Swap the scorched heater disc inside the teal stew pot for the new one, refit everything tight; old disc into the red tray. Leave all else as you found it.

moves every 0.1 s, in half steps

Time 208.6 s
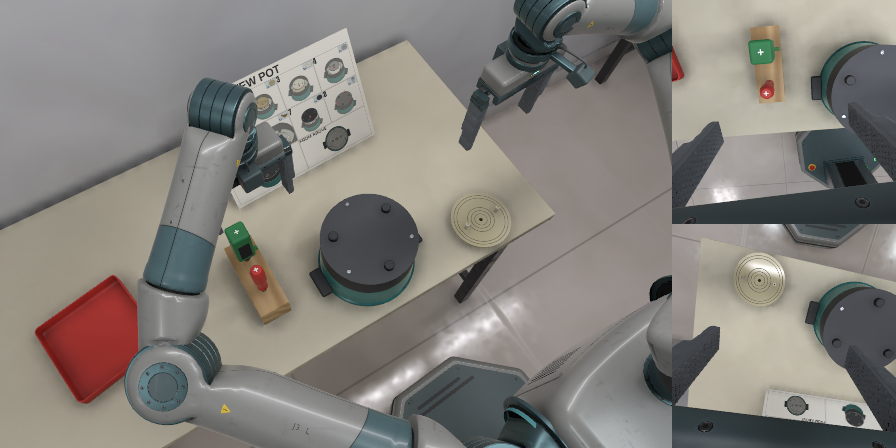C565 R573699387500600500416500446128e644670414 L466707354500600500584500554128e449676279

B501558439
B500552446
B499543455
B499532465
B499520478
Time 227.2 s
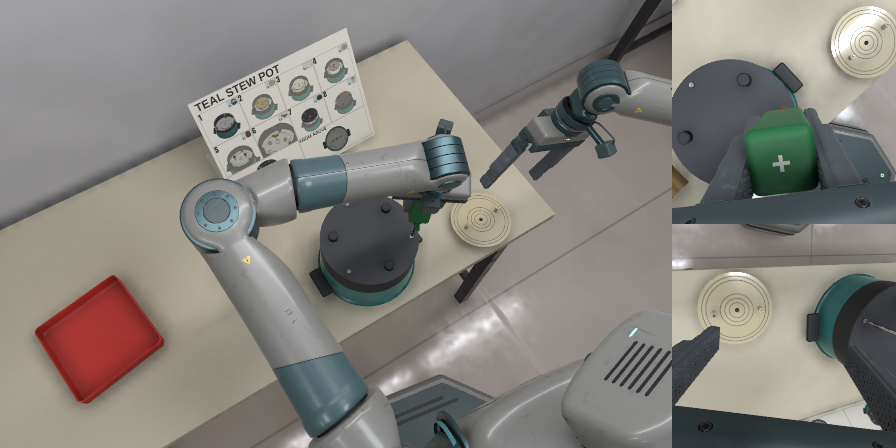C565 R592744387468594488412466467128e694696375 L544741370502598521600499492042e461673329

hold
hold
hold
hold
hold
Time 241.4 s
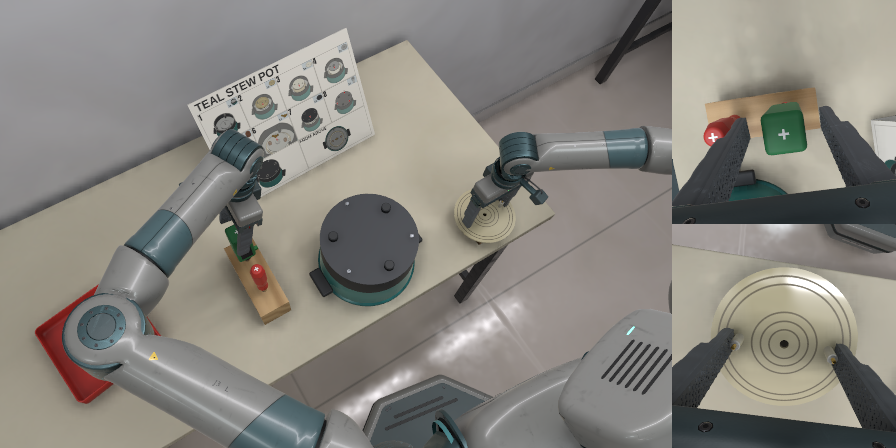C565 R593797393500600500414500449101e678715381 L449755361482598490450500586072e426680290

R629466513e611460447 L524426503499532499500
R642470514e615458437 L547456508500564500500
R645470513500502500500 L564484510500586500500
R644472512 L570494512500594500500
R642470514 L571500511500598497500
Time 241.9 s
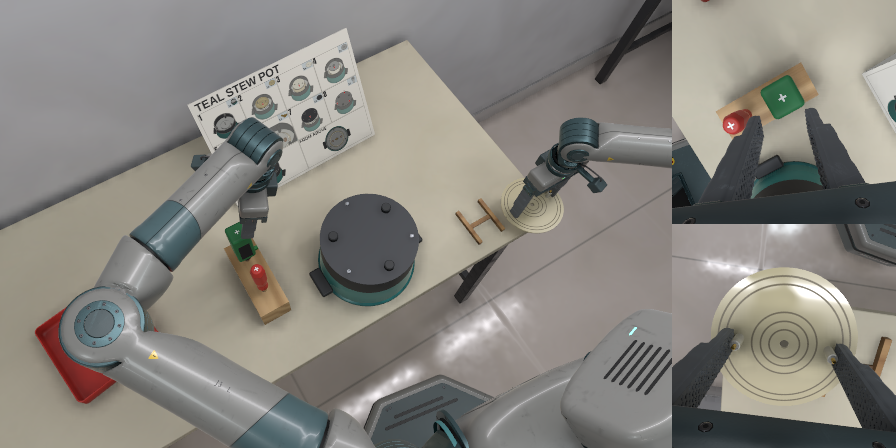C565 R624790397499600500414499450101e702707367 L458744363480598498491500600044e428675291

R642470514 L571506511500598497500
R642470514 L573516510500598497500
R634472511 L574526511500598497500e508514518
R595480509 L577536511500598497500e508514518
R548488504 L574542511499598499500e508522521
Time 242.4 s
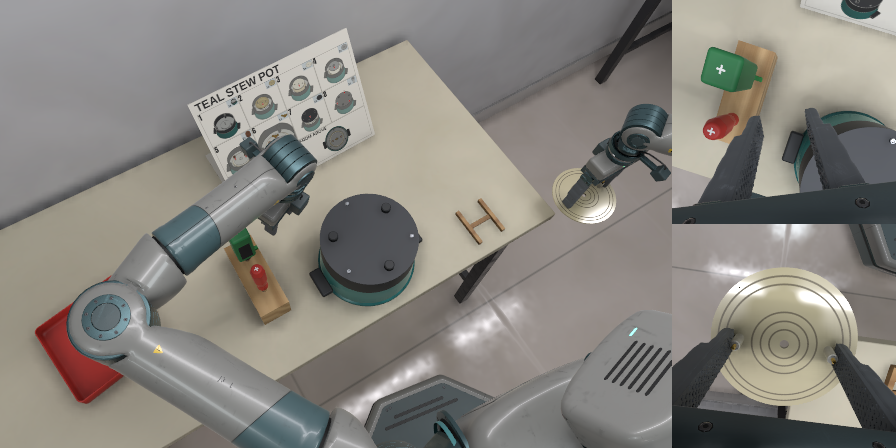C565 R652784400499600500414499450101e720701350 L474748366485598511561500580044e429677294

L575544509499598499500e510528525
R501496499 L574546508499598499500e510530525
L574544508500598497500e511528524
L577546505500598497500
L575544504501598499500
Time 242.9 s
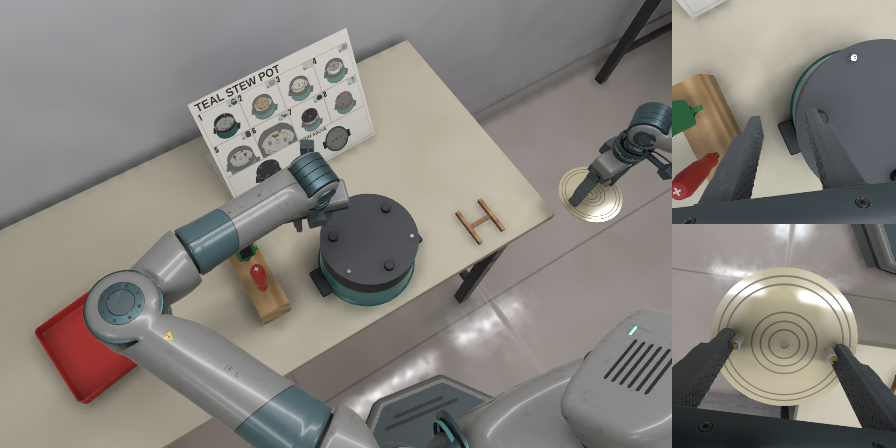C565 R654784401500600500414500450101e720700349 L491758368497598517598500519044e431683299

L571546503500594500500
L551552503500570500500
L530556500500540500500
L514540499
L504520496
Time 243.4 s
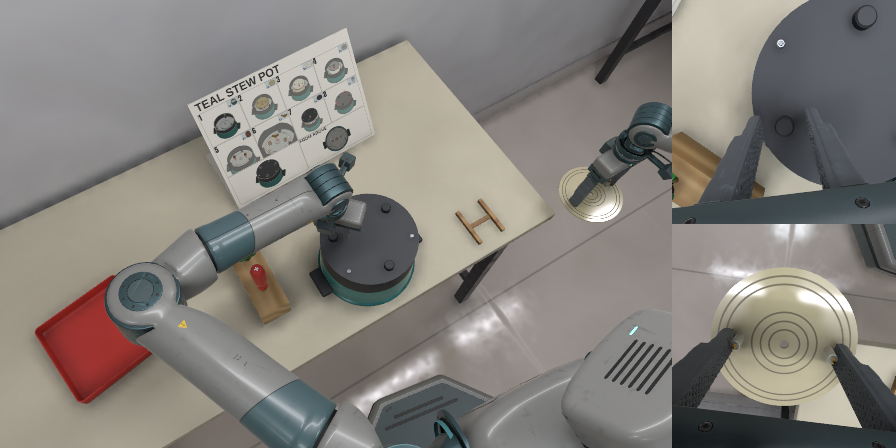C565 R654784401500600500414500450101e720700349 L501769369504599516596500473044e434690304

hold
hold
hold
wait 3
R497494497 L497498497
hold
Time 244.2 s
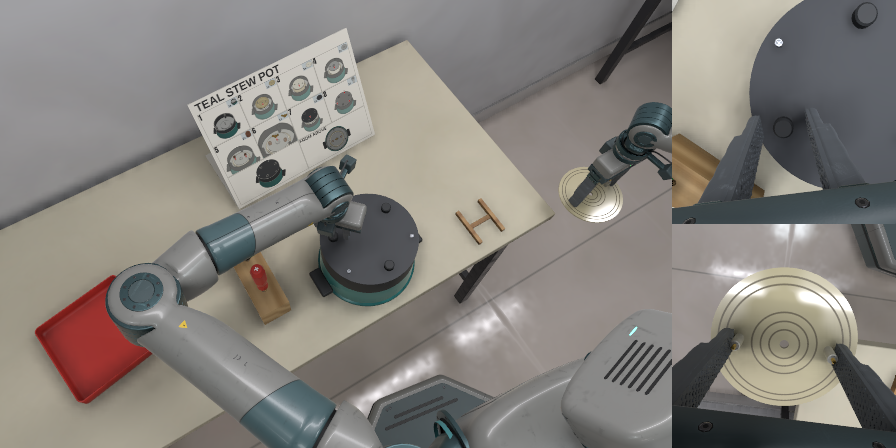C565 R654784401500600500414500450101e720700349 L501769369505598517596500473044e434691304

hold
R497496497
hold
hold
L497510497
L497518497500502497500
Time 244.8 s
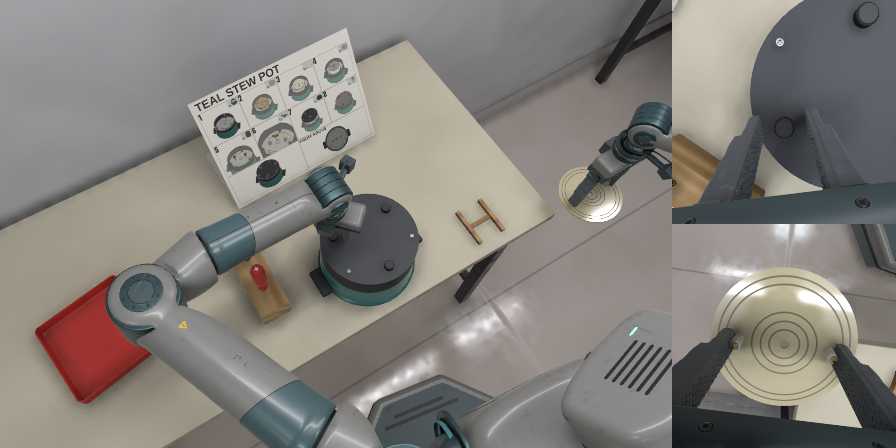C565 R654784401500600500414500450101e720700349 L501770369505598517596500472044e433691303

L497524497
L497520497
L499512499
hold
hold
hold
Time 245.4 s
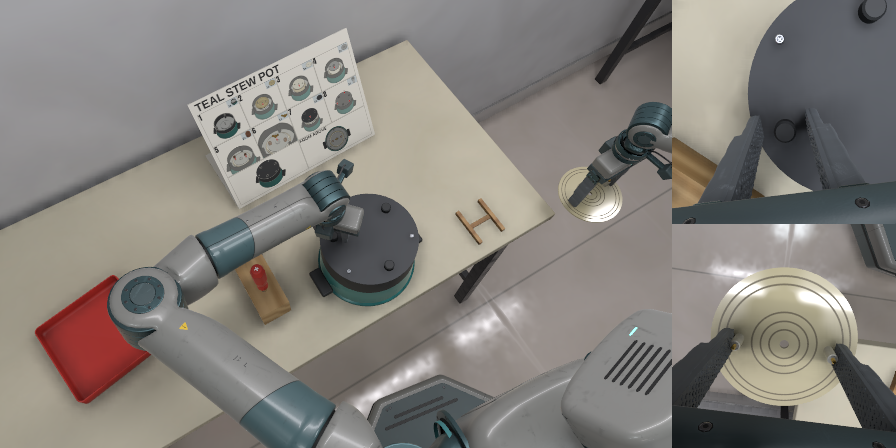C565 R654784401500600500414500450101e720700349 L501774369506598516596499472044e433694303

L498500496500500500460
L498500496500500500460
L498500496500500500460
hold
hold
L500500497500500500479
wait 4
L499498499
L499496499
L499492499
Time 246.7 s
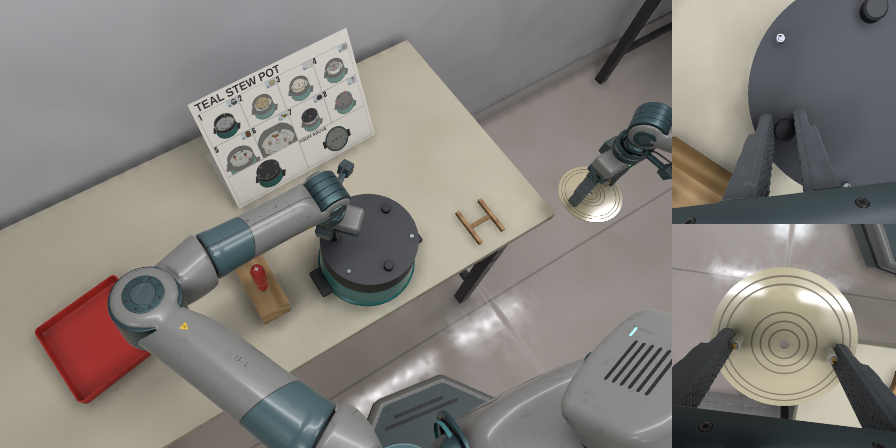C565 R654784401500600500414500450101e720700349 L501774369505599516596500472021e433693303

L500488497
L500484497
L500484497
L500482497
L500480497e500486500
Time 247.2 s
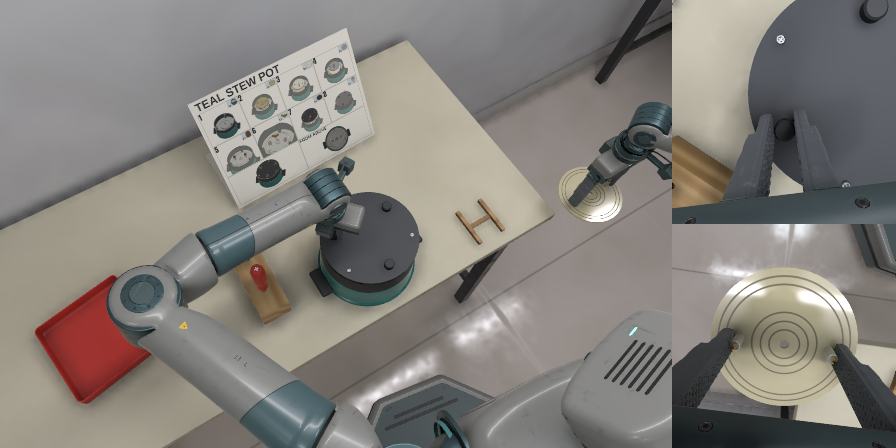C565 R654784401500600500414500450101e720700349 L501771369505599516596500472021e433692303

L500482497e500486500
hold
hold
hold
hold
L499476499
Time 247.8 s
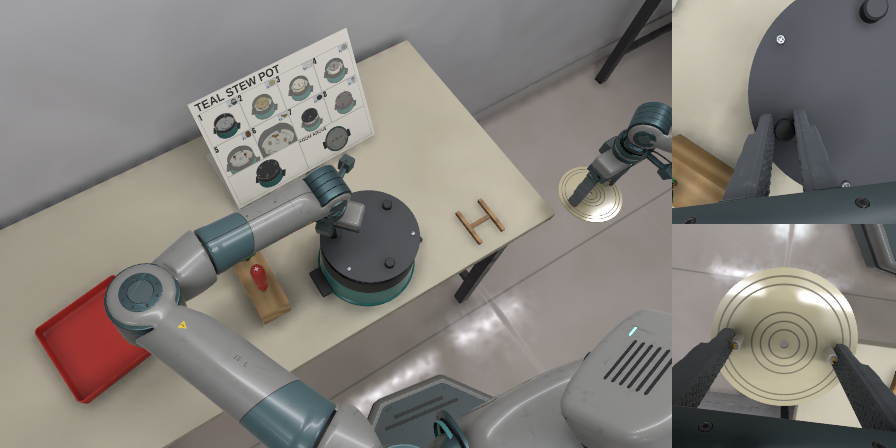C565 R654784401500600500414500450101e720700349 L501769369505599516596500472021e433690303

L506454500
L539440511
L579444523
L613460536
L631478541e591486599
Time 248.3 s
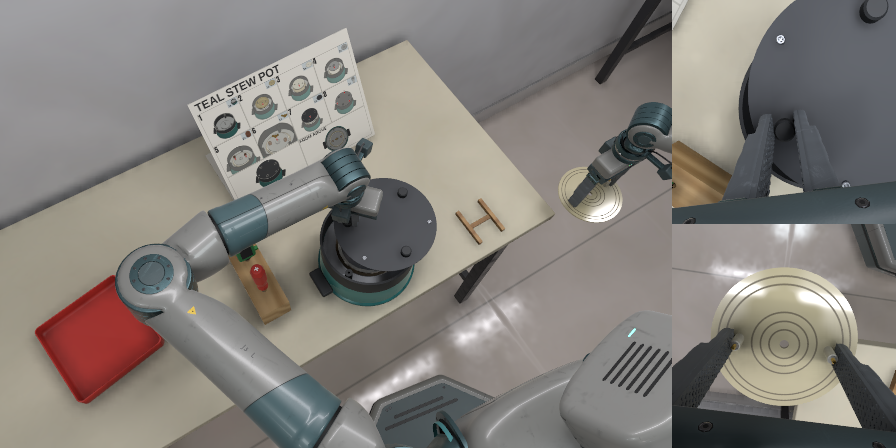C565 R654784400500600500414500450101e720700349 L509760372505599516596500472021e440685312

L636492544e603488600
L638496542
L636496541
L635498539
L631514541
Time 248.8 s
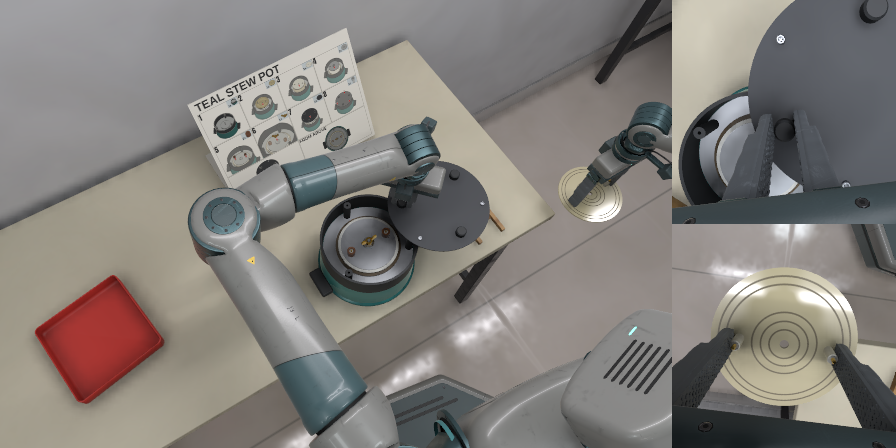C565 R654784401500600500414500450101e720701349 L541759383504599516596500472021e463683332

L623536537
L605570531
L585598526503502497500
L570616521
L565622518
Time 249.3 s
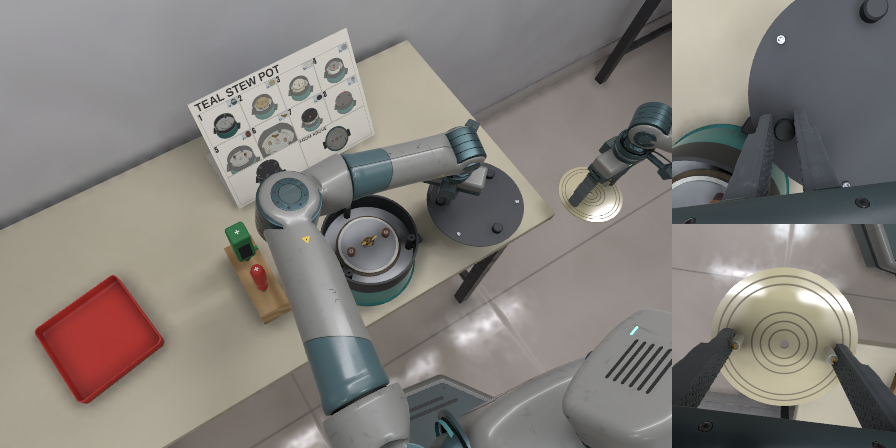C565 R654784401500600500414500450101e720701349 L563774391505599516596500472021e484694343

L559620516
L552612515
L533598508
L516580504
L503556500
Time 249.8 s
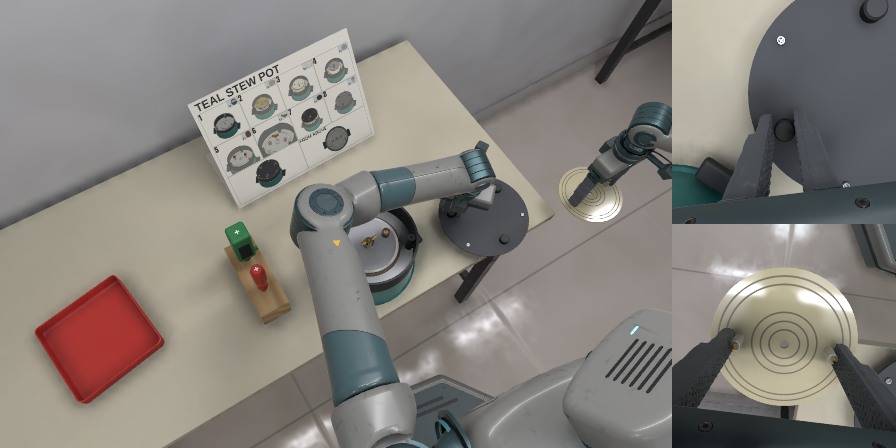C565 R654784401500600500414500450101e720701349 L573798394505599516596500471021e495709346

L497536497
L497522497
L498518496
hold
hold
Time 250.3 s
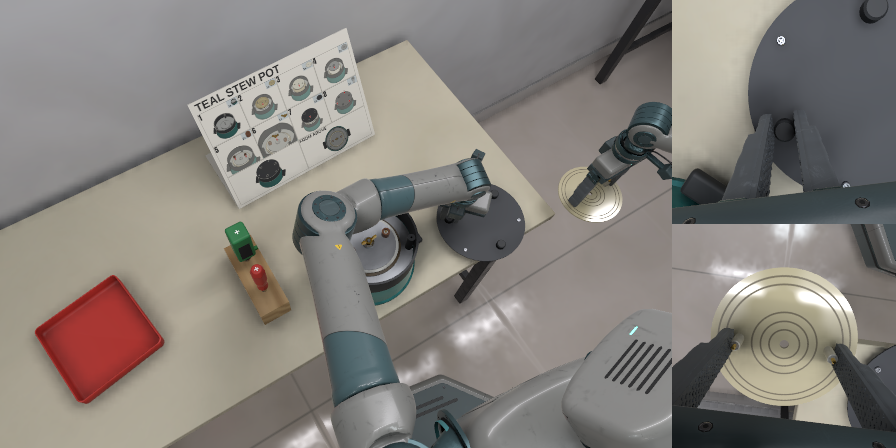C565 R654784401500600500414500450101e720701349 L573804394506598516596499471021e496713345

hold
L499488499500500500523
L499472499
L499446499
R493496496 L494422495500498500500
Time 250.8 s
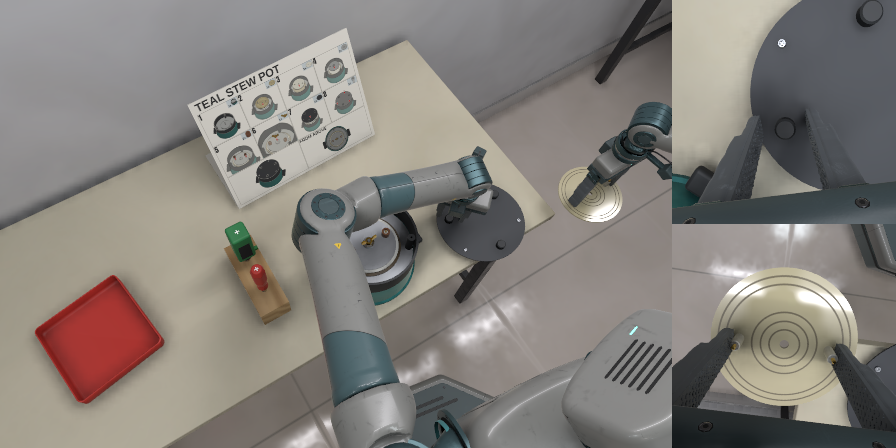C565 R654784401500600500414500450101e720701349 L573800394506598517596499471044e496711346

R456500492e479500529 L477400487497488500500
R412504487 L456386476496476502500
R378508483 L439380469494468500500
R365510482 L429380465494464500500
R363510480 L419390461492460500500
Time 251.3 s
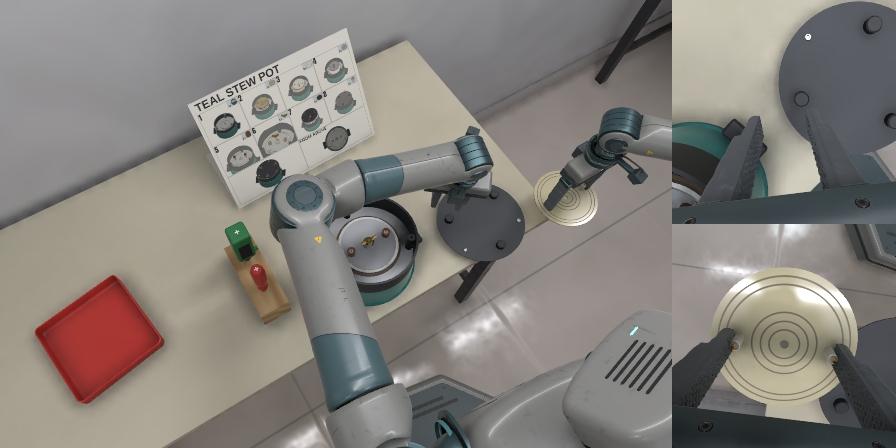C565 R636785398500600500414500450101e711703360 L564777390503599515599499487044e486696344

R365510482 L410402453492454500500
R366510480 L396428445487442499500
R366510480 L383452439486432498500e407468453
R365508482 L373474435486426495500e400480444
R369510483 L371486433486426495500
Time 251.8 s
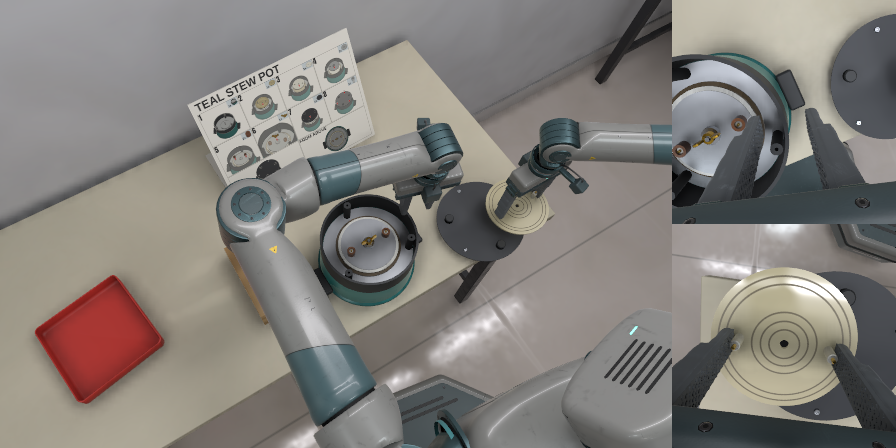C565 R608788395500600500414500450101e689709376 L542762379499600508595498530044e467686335

R395522485 L370494432487426496500
R427530488 L380494436487432496500
R464526492 L416496453491452498500
R486512495 L458496475
L488498489497492500500
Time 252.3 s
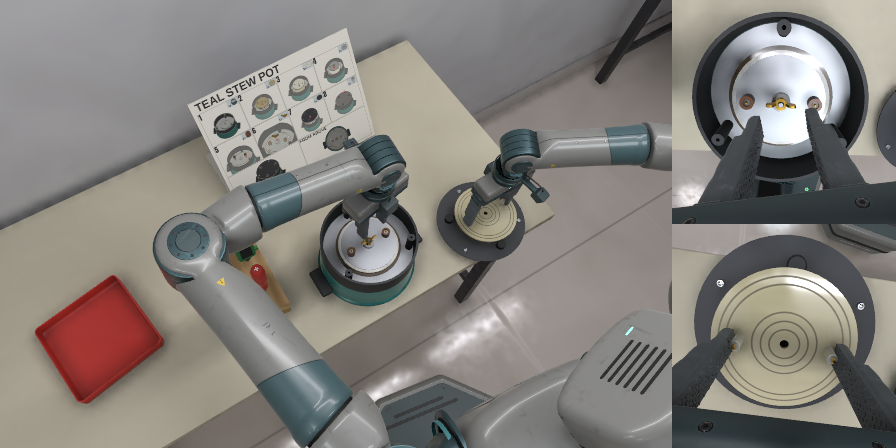C565 R593793393500600500414500450101e676714382 L521762368501600501575499566044e449686321

hold
hold
R499496499500502500500
R500496497
hold
